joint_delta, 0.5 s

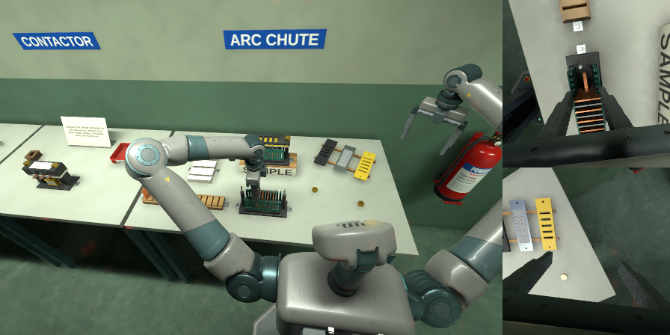R joints 135 43 -112 78 -61 106 -111, 602 -360 277, 0 0 -100, -58 -81 0, 128. L joints -28 136 41 128 124 -69 -31, 439 261 108, 0 0 -100, 100 0 0, 50. Torso joints 566. Base. Camera -168 157 923, 67 13 -73, 13 -99 -6

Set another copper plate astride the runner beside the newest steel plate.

L498501500499500501500510 B500500500
